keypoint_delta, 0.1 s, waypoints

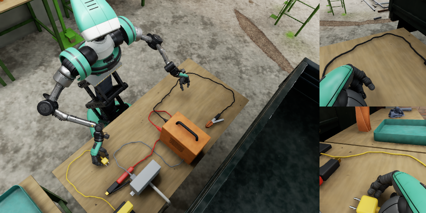R -224 1412 438, 46 79 -41, -67 1 -74, 43, tips 15 18 124, 24 75 125, 7 77 125, -10 41 66, -22 39 60. L 316 1294 969, 26 82 -51, -73 -18 -66, 27, tips 15 -18 124, 15 -76 125, 6 -43 74, -10 -40 66, -22 -39 59. Base. Camera 2281, 8 85 52, 100 -10 0

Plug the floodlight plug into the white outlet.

R500500501496501495506501506t500504500i500495500m500496500r500500500l500500500 L501501500496499497502500503t499501500i500499500m499499499r500500499l500499500 B500500500
